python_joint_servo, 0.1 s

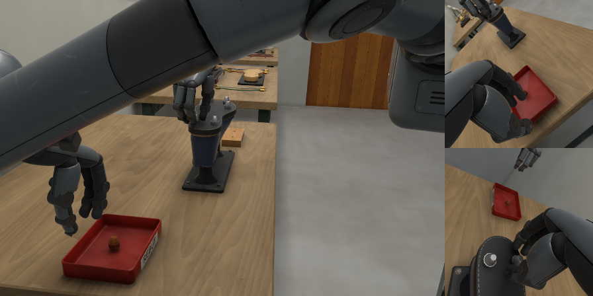R joints 118 46 -116 110 126 -19 -13, 520 46 178, -1 0 -100, 27 96 0, 25, tips 17 26 123, 25 68 124, 6 68 124, -13 40 66. L joints 73 89 -106 66 -24 75 64, 512 450 136, 0 0 -100, -9 100 0, 30, tips 17 -24 123, 26 -70 125, 6 -70 125, -13 -40 67. Torso joints 649. Base. Camera 165 837 416, 33 -88 -34, -93 -35 2
right.servo_j([2.067, 0.804, -2.033, 1.927, 2.196, -0.324, -0.220])
right.gripper.move(0.025)
right.move_thumb(0.017, 0.026, 0.123)
right.move_index(0.025, 0.068, 0.124)
right.move_middle(0.006, 0.068, 0.124)
right.move_ring(-0.013, 0.040, 0.066)
left.servo_j([1.282, 1.546, -1.859, 1.153, -0.420, 1.304, 1.118])
left.gripper.move(0.030)
left.move_thumb(0.017, -0.024, 0.123)
left.move_index(0.026, -0.070, 0.125)
left.move_middle(0.006, -0.070, 0.125)
left.move_ring(-0.013, -0.040, 0.067)
torso.move(0.649)
base.move(0.000, 0.000, 0.000)

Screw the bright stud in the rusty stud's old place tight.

right.servo_j([1.765, 0.844, -1.682, 1.751, 2.298, -0.710, -0.747])
right.gripper.move(0.026)
left.servo_j([1.277, 1.544, -1.859, 1.147, -0.416, 1.306, 1.111])
left.move_thumb(0.016, -0.024, 0.123)
torso.move(0.650)
base.move(0.000, 0.000, -0.001)
